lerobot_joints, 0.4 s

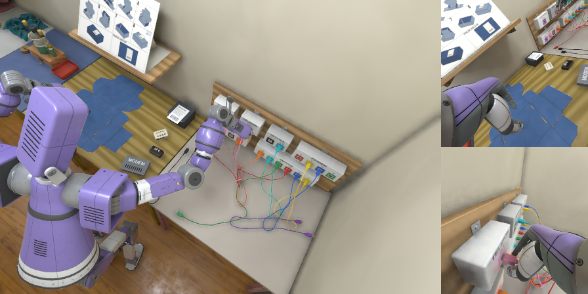R joints 88 52 -21 68 7 -100 99, 568 -625 230, 42 -20 -89, -38 -93 3, 11, tips 13 29 124, 15 66 125, 7 44 66, -10 41 61. L joints 84 59 -22 122 82 -94 15, 459 220 264, 0 -1 -100, -82 57 -1, 15, tips 15 -25 124, 15 -68 125, 6 -43 75, -10 -40 67. Torso joints 388. Base. Camera -157 -547 1251, 51 2 -86, 21 -97 10
{"right_j1.pos": 88.2, "right_j2.pos": 52.2, "right_j3.pos": -20.7, "right_j4.pos": 67.8, "right_j5.pos": 6.6, "right_j6.pos": -100.1, "right_j7.pos": 98.7, "right_grip.pos": 12, "right_thumb_x.pos": 13.4, "right_thumb_y.pos": 28.5, "right_thumb_z.pos": 123.9, "right_index_x.pos": 15.5, "right_index_y.pos": 65.9, "right_index_z.pos": 124.8, "right_middle_x.pos": 6.8, "right_middle_y.pos": 44.1, "right_middle_z.pos": 66.0, "right_ring_x.pos": -9.9, "right_ring_y.pos": 41.0, "right_ring_z.pos": 60.5, "left_j1.pos": 83.9, "left_j2.pos": 58.6, "left_j3.pos": -21.7, "left_j4.pos": 122.2, "left_j5.pos": 82.4, "left_j6.pos": -94.2, "left_j7.pos": 14.7, "left_grip.pos": 16, "left_thumb_x.pos": 15.0, "left_thumb_y.pos": -25.3, "left_thumb_z.pos": 124.4, "left_index_x.pos": 15.1, "left_index_y.pos": -68.0, "left_index_z.pos": 125.3, "left_middle_x.pos": 6.2, "left_middle_y.pos": -43.3, "left_middle_z.pos": 74.6, "left_ring_x.pos": -10.0, "left_ring_y.pos": -40.1, "left_ring_z.pos": 66.5, "t1.pos": 387.6, "forward.pos": 0.0, "left.pos": 0.0, "turn_left.pos": 0.0}

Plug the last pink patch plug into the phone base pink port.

{"right_j1.pos": 69.4, "right_j2.pos": 59.7, "right_j3.pos": -11.9, "right_j4.pos": 86.2, "right_j5.pos": 11.3, "right_j6.pos": -93.8, "right_j7.pos": 113.8, "right_grip.pos": 13, "right_thumb_x.pos": 14.5, "right_thumb_y.pos": 28.0, "right_thumb_z.pos": 123.9, "right_index_x.pos": 15.5, "right_index_y.pos": 66.4, "right_index_z.pos": 124.7, "right_middle_x.pos": 6.1, "right_middle_y.pos": 43.7, "right_middle_z.pos": 72.0, "right_ring_x.pos": -9.9, "right_ring_y.pos": 40.5, "right_ring_z.pos": 65.0, "left_j1.pos": 83.8, "left_j2.pos": 58.6, "left_j3.pos": -21.7, "left_j4.pos": 122.2, "left_j5.pos": 82.3, "left_j6.pos": -94.2, "left_j7.pos": 14.6, "left_grip.pos": 16, "left_thumb_x.pos": 15.2, "left_thumb_y.pos": -24.6, "left_thumb_z.pos": 124.7, "left_index_x.pos": 15.6, "left_index_y.pos": -68.3, "left_index_z.pos": 125.8, "left_middle_x.pos": 6.1, "left_middle_y.pos": -43.1, "left_middle_z.pos": 74.5, "left_ring_x.pos": -10.0, "left_ring_y.pos": -40.0, "left_ring_z.pos": 66.6, "t1.pos": 388.0, "forward.pos": 0.2, "left.pos": -0.1, "turn_left.pos": 0.0}
